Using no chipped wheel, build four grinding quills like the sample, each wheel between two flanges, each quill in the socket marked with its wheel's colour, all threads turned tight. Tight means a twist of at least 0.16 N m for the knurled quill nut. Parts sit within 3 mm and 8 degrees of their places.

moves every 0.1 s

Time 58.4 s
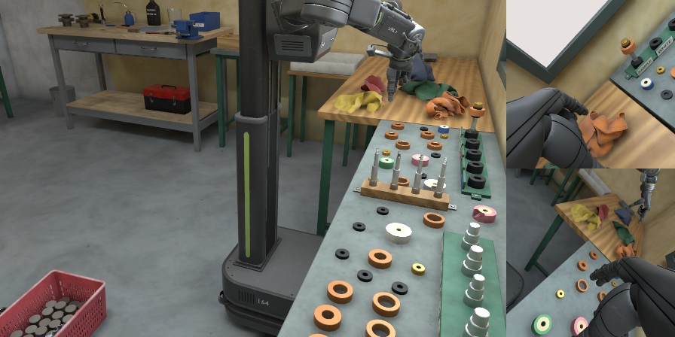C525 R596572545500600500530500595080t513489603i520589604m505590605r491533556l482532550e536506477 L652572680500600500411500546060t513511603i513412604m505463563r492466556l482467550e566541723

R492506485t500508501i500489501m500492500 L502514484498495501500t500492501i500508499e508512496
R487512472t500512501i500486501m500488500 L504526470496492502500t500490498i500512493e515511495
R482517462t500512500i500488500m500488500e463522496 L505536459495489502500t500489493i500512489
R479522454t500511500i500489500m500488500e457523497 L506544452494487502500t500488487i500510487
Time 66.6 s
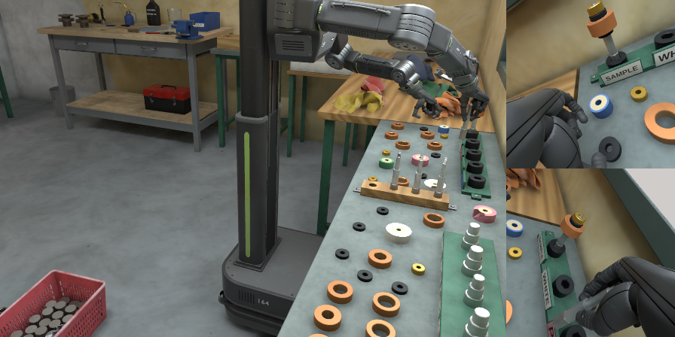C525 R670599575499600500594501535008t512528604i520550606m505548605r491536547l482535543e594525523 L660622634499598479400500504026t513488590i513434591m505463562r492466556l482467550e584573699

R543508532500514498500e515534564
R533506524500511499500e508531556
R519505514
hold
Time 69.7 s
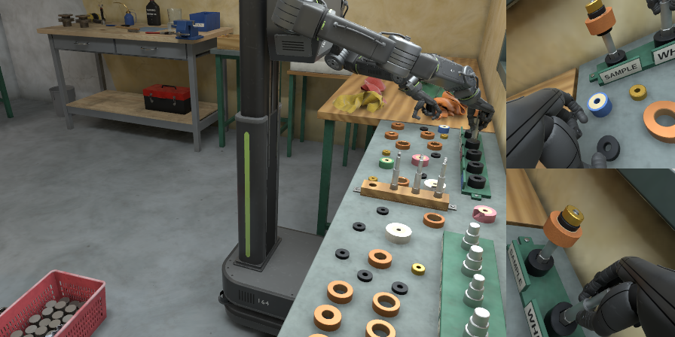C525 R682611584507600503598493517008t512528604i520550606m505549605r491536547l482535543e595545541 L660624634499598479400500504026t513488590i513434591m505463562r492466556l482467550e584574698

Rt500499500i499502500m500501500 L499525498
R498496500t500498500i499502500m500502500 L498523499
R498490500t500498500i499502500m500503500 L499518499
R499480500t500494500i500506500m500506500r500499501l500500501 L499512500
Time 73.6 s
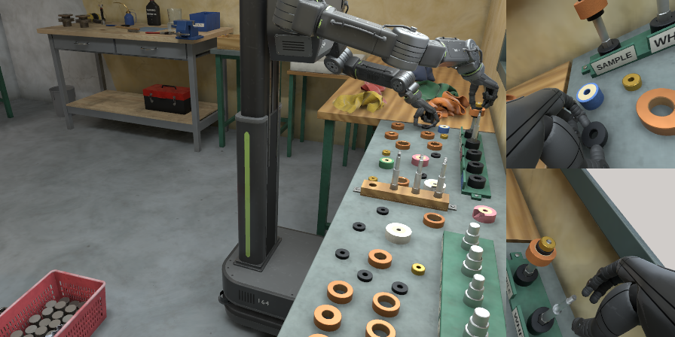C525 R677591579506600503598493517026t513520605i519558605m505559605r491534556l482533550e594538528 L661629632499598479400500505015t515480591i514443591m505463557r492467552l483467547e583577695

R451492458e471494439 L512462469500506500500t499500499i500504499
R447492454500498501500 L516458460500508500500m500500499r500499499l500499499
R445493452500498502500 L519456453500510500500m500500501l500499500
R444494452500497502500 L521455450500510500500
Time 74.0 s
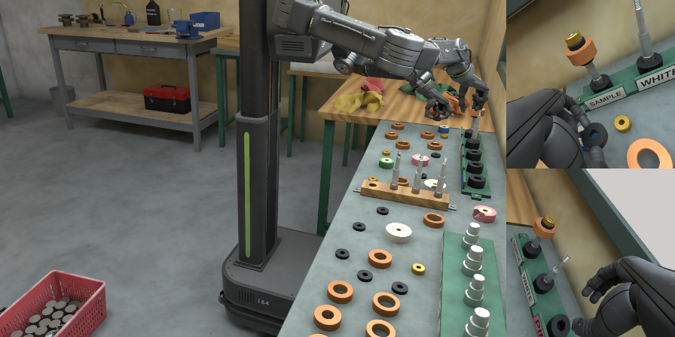C525 R662589565506600502598494519026t513520605i519558605m505559605r491534556l482533550e584536509 L667617620497598480401500513015t514481590i514443592m505463556r492466551l482466546e592577690

R443495452500497502500 L521456449500511500500
R443496452499497502500e449492452 L521458448499511500500
R443497452499497502500e447488456 L522460447499511500500
R443498452 L522462446499511499500
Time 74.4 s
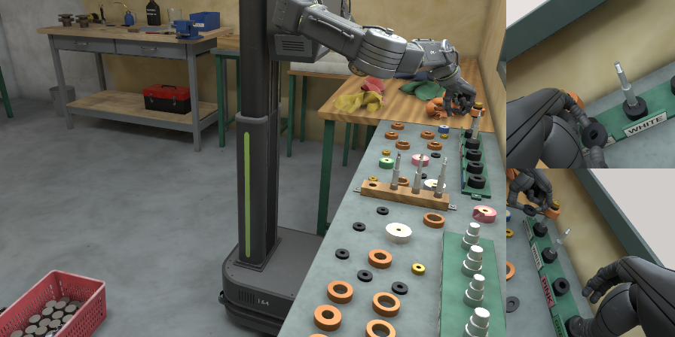C525 R645587549505600502597495522026t513520605i519558605m505559605r491534556l482533550e569534492 L674604604494598480403499525015t514481590i514443592m505463556r492466551l482466546e605576678

R443500452500498502500 L523468445500511499500
R444501452500498502500 L522474447500510499500t500498499i501505498
R444502453500497502500 L518482455500509500500t500497499r500499499
R444503453499497502500 L514489466499507500500m500500499l500500499
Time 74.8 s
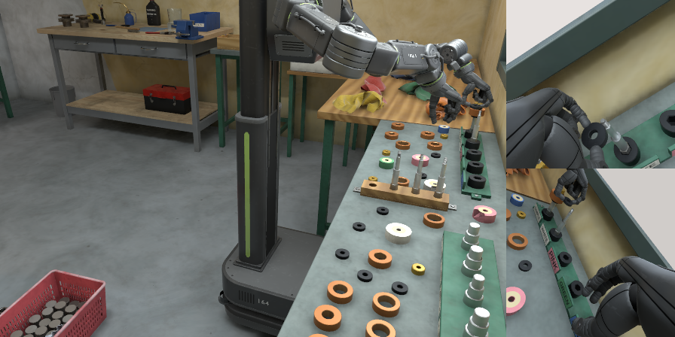C525 R628588534503600502597496525026t513520605i519558605m505559605r491534556l482533550e549531481 L681596588492598481406499535015t514481590i514443592m505463556r492465550l482466546e616572664

R444504453499497502500 L508495479t500496499i501506498m500500498r500499498
R444505453 Ll500500498
R444507453499498502500 Lt500497499i501505498m500499498r499499498
R445509454499498502500 Lt500499499i500504498l500499499
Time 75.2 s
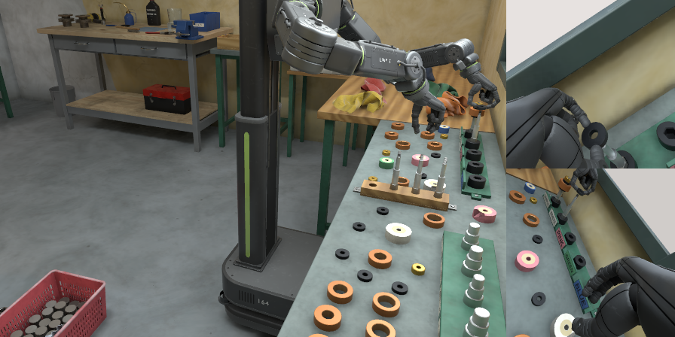C525 R611590518502600501596498527026t513520605i519558605m505559605r491534556l482533550e527527476 L683595584492598480407500538015t514480591i514443592m505463554r492464548l482466544e618571659

R447511455500497502500 Lm500500501r500500501l500500501
R451512458 Lm500501502
R459510465500498501500 Lm500501503r500501502
R469508474499499501500
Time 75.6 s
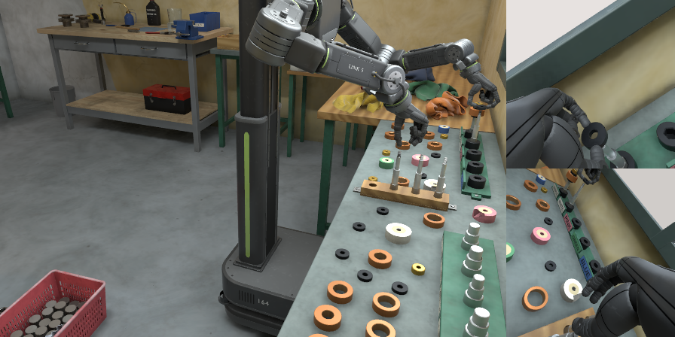C525 R596593505501600501595499530026t513520605i519558605m505559605r491534556l482533550e509523477 L683595584492598480407500538015t514480591i514443592m505463556r492465550l482466545e618571659

R481505485
R490502493
hold
hold
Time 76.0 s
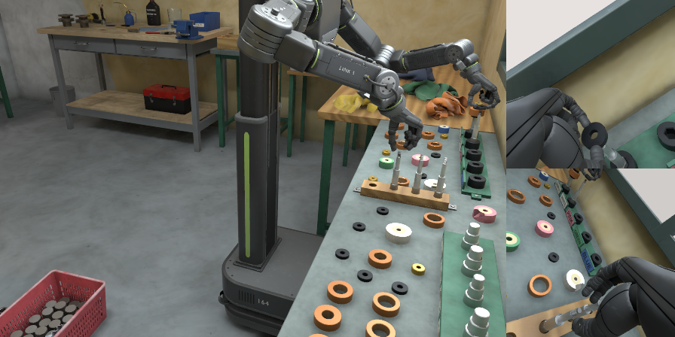C525 R593594502500600500595500530026t513520605i519558605m505559605r491534556l482533550e504522478 L683595584492598480407500538015t514480591i514443592m505463557r491465550l482466545e618571659

hold
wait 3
R500499503
hold
hold
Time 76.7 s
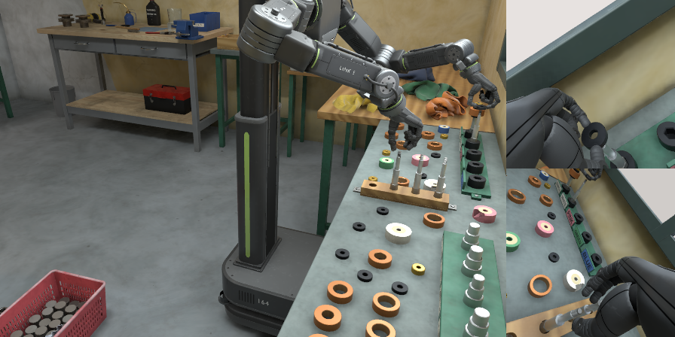C525 R593594502500600500595500530026t513520605i519558605m505559605r491534556l482533550e504522478 L683595584492598480407500538015t514480591i514443592m505463557r491465550l482466545e618571659

hold
hold
L500503502498500500500
L501507503497500500500
L501510504497500501500
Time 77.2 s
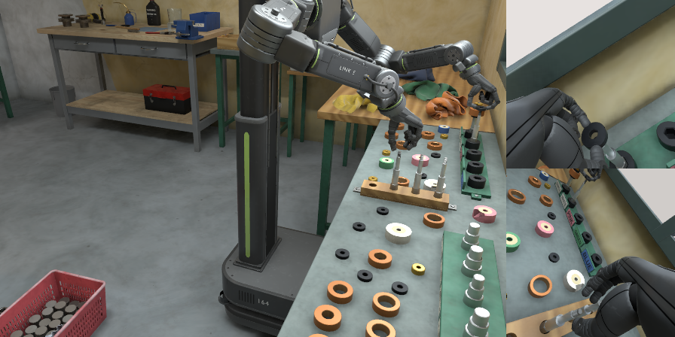C525 R593594503500600500595500530026t513520605i519558605m505559605r491534556l482533550e504522478 L683597584492597479407500538015t514480591i514443592m505463557r491465550l482466545e618571659

L501512503
L500516502
L499520501
L499525501
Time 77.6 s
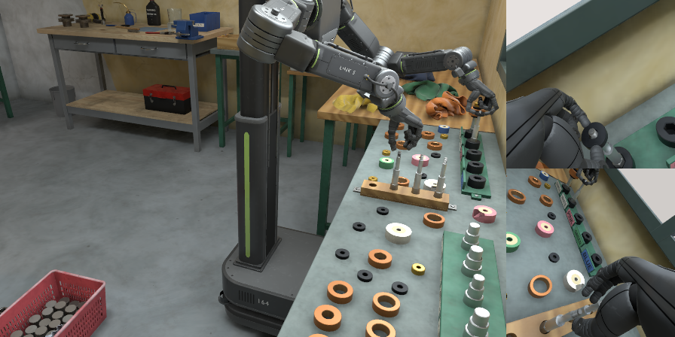C525 R593594503500600500595500530026t513520605i519558605m505559605r491534556l482533550e504522478 L683602584491597478407500538015t514480591i514443592m505463557r491465550l482466545e616573659

L499526501
L499524502
L499519502
L499513501
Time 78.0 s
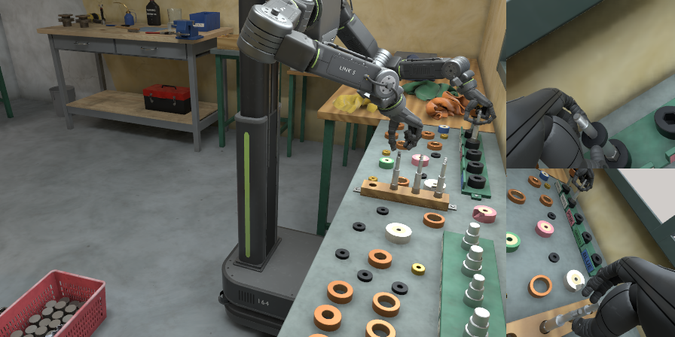C525 R593594503500600500595500530026t513520605i519558605m505559605r491534556l482533550e504522478 L683610585491597478407500538015t514480591i514443592m505463557r491465550l482466545e614575659

hold
hold
L499500501
hold
hold
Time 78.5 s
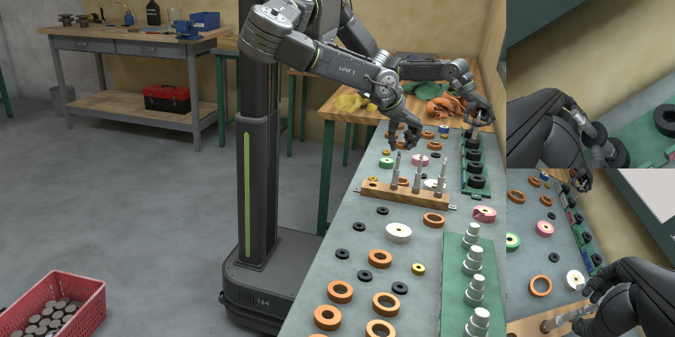C525 R593594503500600500595500530026t513520605i519558605m505559605r491534556l482533550e504522478 L683611584491597478407500538015t514480590i514443591m505463557r491465550l482466545e614575659

R500508500 Lt500499500i500502500
R500517499 Lt499500500i500501500
R500528499 Lt500501500i500499500
R500534500 Lt500502500i500498500
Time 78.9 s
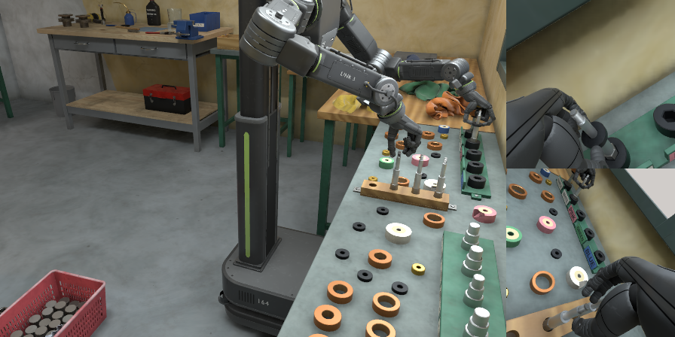C525 R593600502500600500595500530026t513520605i519558605m505559605r491534556l482533550e506523478 L683610584491597478407500538016t514481591i514442592m505463557r491465550l482466545e614575659

R499534501 L500496501t500503500i500498500
R499530501 L500490501t500504500i500497500
R499524501 L500480501t499506500i499493500m500500502r500500502l500500501
R499518502 L499472501t499504500m500500504r500501504l500501503
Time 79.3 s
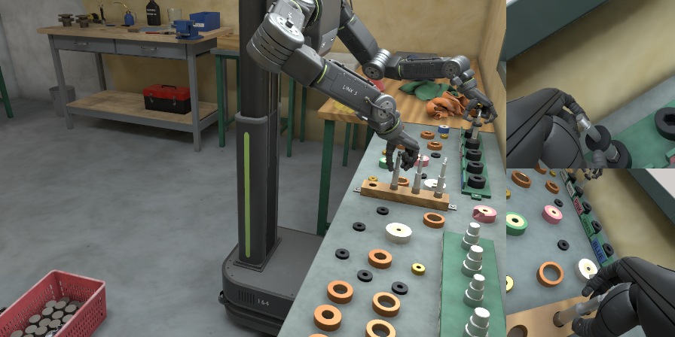C525 R593610502500600500595500530026t513520605i519558605m505559605r491534556l482533550e510526477 L683607584491597478407500538024t514486591i514437592m505463558r491465551l482466545e614574659

R499511502 L499463501m500500504
L499458501m500500503l501501503
R499502501 L500460501m500500502r500500502e512488502
Re504498499 L499468501e510489502
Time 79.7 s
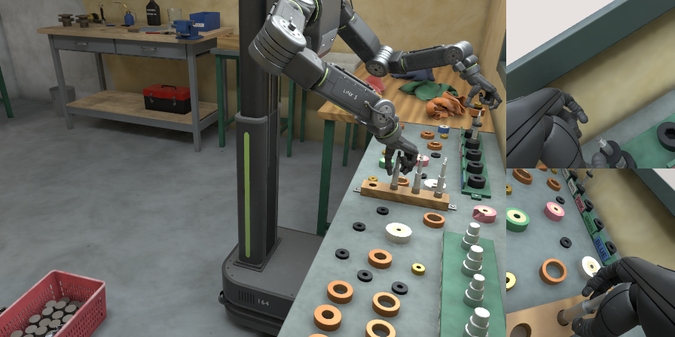C525 R593612502500600500595500530026t513520605i519558605m505559605r491534556l482533550e511527477 L683595584491597478407500538026t513488591i513434592m505463562r491466554l482467549e617572659

L499480501m500500501l500500501
R500499501 Ll500500501
hold
L500498501
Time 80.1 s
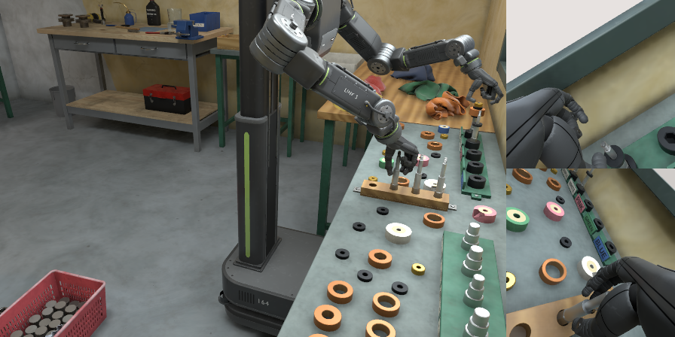C525 R593612502500600500595500530026t513520605i519558605m505559605r491534556l482533550e512527477 L683592584491597478407500538026t513488591i513434592m505463562r491466555l482467550e619570660

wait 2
Rt500503500i500498500m500497500
Rt500505500i500496500m500495500
Rt500505500
Rt500505500i500496500m500495500
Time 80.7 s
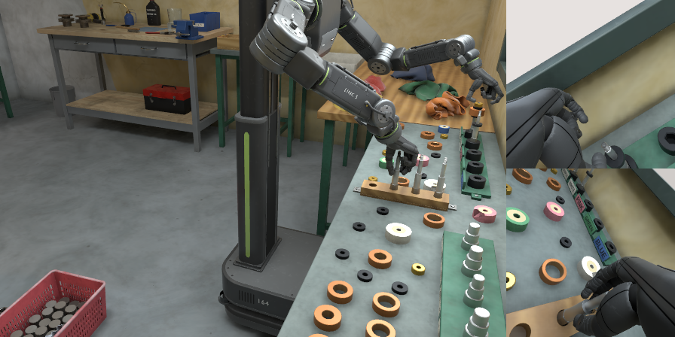C525 R593612502500600500595500530018t513524605i519555605m505554605r491534556l482533550e512527477 L683592584491597478407500538026t513488591i513434592m505463562r491466555l482467550e619570660

Rt500504500i500496500m500495500
Rt500504500i500496500m500495500
Rt500505500i500496500m500495500
Rt500500499i500495500
